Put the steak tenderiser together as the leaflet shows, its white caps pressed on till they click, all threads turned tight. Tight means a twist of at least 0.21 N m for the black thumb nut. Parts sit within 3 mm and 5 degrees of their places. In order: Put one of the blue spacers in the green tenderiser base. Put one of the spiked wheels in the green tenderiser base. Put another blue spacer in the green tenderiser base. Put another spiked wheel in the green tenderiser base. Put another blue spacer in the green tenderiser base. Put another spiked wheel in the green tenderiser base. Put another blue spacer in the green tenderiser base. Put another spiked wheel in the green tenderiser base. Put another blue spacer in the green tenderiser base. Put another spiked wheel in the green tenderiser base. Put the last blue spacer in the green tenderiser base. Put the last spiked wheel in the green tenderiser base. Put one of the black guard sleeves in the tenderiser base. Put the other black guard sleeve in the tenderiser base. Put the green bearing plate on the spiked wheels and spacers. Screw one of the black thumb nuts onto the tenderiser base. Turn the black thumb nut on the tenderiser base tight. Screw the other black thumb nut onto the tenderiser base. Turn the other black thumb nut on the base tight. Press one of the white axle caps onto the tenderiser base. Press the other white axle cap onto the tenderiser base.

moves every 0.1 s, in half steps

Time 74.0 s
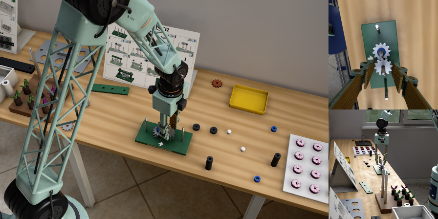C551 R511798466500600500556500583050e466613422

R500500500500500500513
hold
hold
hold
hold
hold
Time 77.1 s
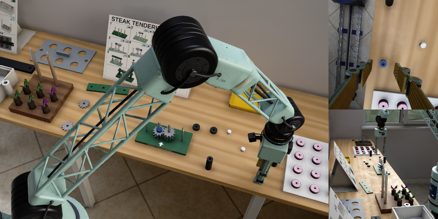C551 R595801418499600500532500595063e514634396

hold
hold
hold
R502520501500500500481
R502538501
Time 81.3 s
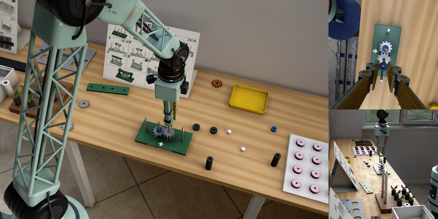C551 R512779465501600499532500595023e455605412

hold
hold
hold
R502512501
R502524501
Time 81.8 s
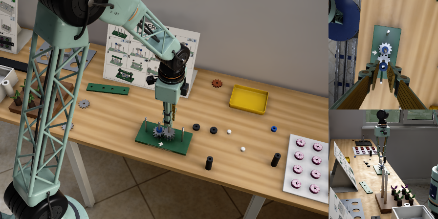C551 R511781465500600500532500595023e456606413

R500532503
R498530499
R498540499
R500550500
R500548500
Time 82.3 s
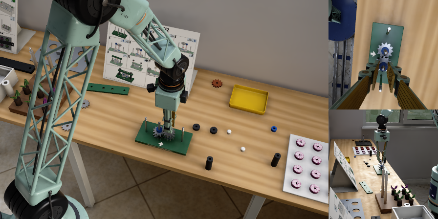C551 R511791466500600500532500595023e462610418

R500538500
R500518500
hold
hold
hold
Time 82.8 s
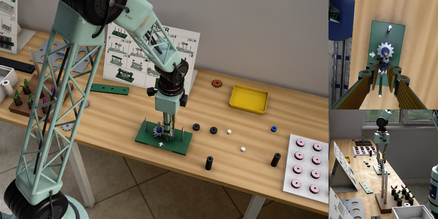C551 R511796466500600500532500595023e465612421

R500500500500500500513
hold
hold
hold
hold
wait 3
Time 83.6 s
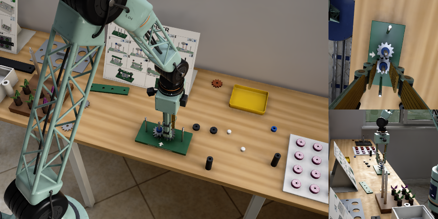C551 R511796465500600500532500595036e465612421

R500466500500500500535
R500428500
R498396499
R495394503
R476400513499502502500
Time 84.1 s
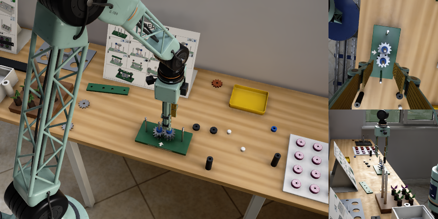C551 R511777466501600501532499595065e454605411

R451418524
R425460539499502502500
R407498545499502502500
R399524551499504502500
R399530551
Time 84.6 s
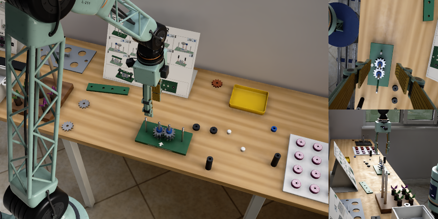C551 R495768474502600500534500594071e440601409

R399532551502502504500
R401534549503502505500
R399532548503504505500
R399532548
R399532548500502506500
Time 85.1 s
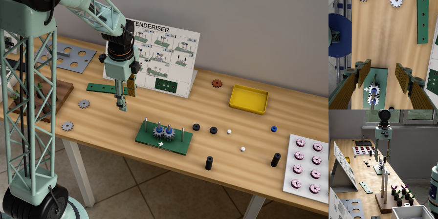C551 R467777489502600499538500593071e433603420

R399532548503502505500
R399534551503504505500
R399534548
R399532551503502505500
R399534551503502505500
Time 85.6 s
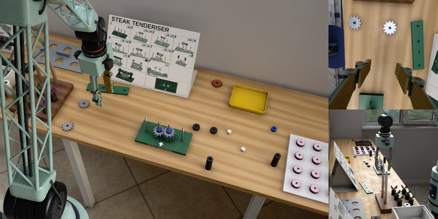C551 R441785502502600499540500592071e424607433

R401534549503504505500
R405540548
R417544540503502505500
R434552531
R459552518
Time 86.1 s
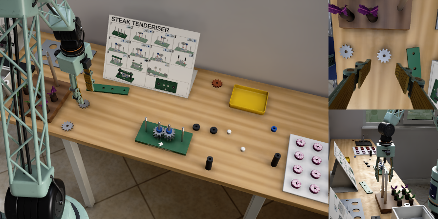C551 R419795513502600499543500590071e414613447

R480546512
R493528502502500504500
R497512500
hold
R500500500
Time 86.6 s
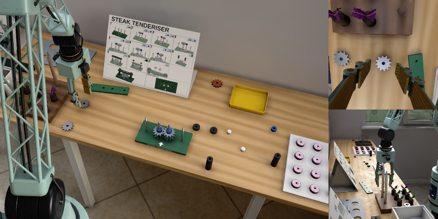C551 R417802514501600500543500590071e413617453

R500504500
R500520500
R499538502
R499544502
R500534500
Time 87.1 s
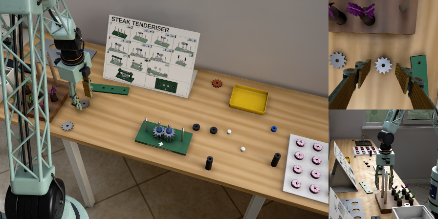C551 R416807514500600499542500591071e414620458

R500518500
hold
hold
hold
R500500500500500500467
hold
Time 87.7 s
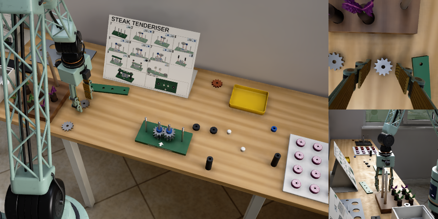C551 R416810514500600500542500591071e414621460

hold
hold
hold
hold
hold
hold
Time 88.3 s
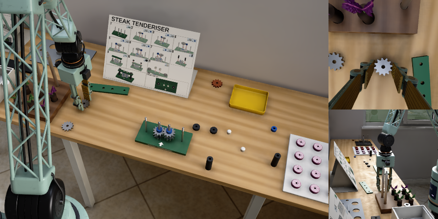C551 R416810514500600500542500591050e414621460

R500472500
R501442498
R513414490500502500500
R530410486
R554420473499502502500
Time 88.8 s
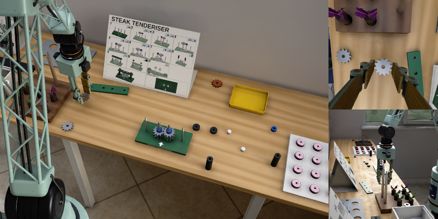C551 R419795513500600501543499590050e415613446

R578440461499504502500
R593466453497506500500
R599478448497506497500
R602486447
R601486446497504495500
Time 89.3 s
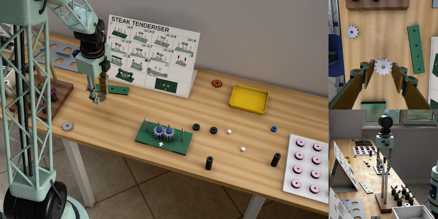C551 R442785501498600501547500588050e426606431

R599484448497506495500
R601484446497506495500
R602486447497504495500
R602486447498504496500
R599486448495506496500
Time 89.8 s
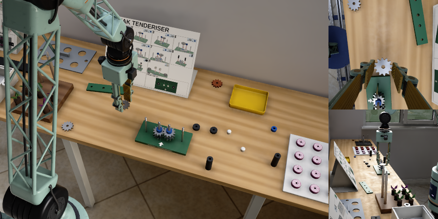C551 R467781487498600502550499586050e436604421

R601486446495506496500
R601488446497506495500
R599488448497504495500
R590490453497504495500
R579496459
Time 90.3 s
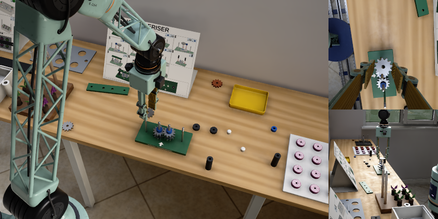C551 R492778474498600502554500584050e446603413

R558508468497504495500
R539518478
R519516490
R507508498
R500500500
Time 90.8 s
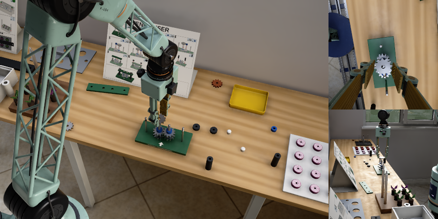C551 R501780469500600501556500583050e451604413

hold
R500502500
R500512500
R500522500
R500528500
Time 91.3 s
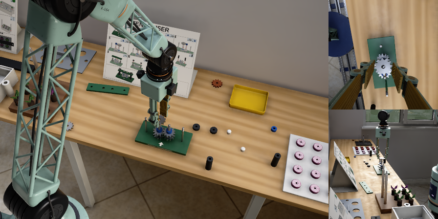C551 R501782469500600500556500583050e452605414

R500532500
R500540500
R500548500500500500500
R500544500
R500534500
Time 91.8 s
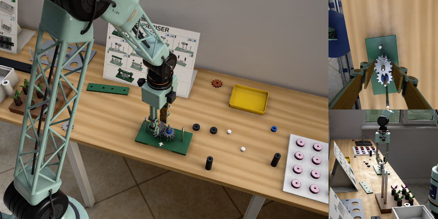C551 R501793469499600500556500583050e458609421

R498516499
R500506500
hold
hold
R500500500500500500513
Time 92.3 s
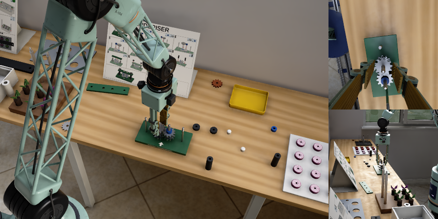C551 R501795469500600500556500583050e459610423

hold
hold
hold
hold
hold
R500464500
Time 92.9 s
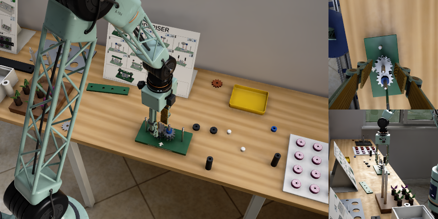C551 R501795469500600500556500583063e459610423

R500424500
R501394498
R509392502
R533402504499498502500
R561420505499496502500
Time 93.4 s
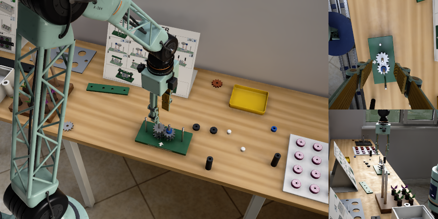C551 R503771469501600501555499583063e447602408

R593464508497494503500
R609502508497494500500
R617526513498494499500
R616530509498494499500
R616530509500494497500
